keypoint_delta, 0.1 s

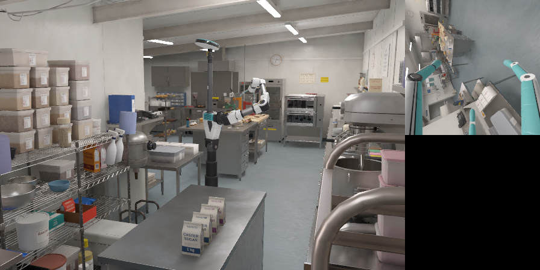R 501 256 4159, -13 56 82, -43 72 -55, 174, tips 0 -93 199, 82 47 200, -81 46 200. Base. Camera 1199, 0 16 99, 100 0 0

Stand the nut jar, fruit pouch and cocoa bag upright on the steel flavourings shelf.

R500500501498503497502497502i500500500m500500500 B441497506
